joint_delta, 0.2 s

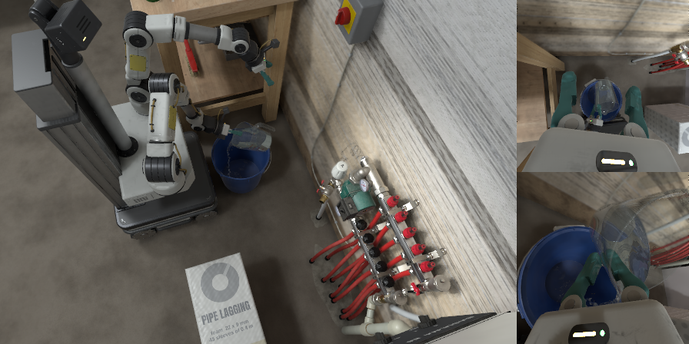R joints -73 59 -15 116 -94 48 121, 394 40 369, 84 -26 -48, 19 -68 70, 4. L joints -25 5 -11 100 2 40 -2, 523 56 705, 54 -15 -83, -26 -97 0, 72. Torso joints 202. Camera 174 -757 1705, 17 40 -90, 95 -31 4

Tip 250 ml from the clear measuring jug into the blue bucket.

R484529497489502536527496 L500500500501500499500500
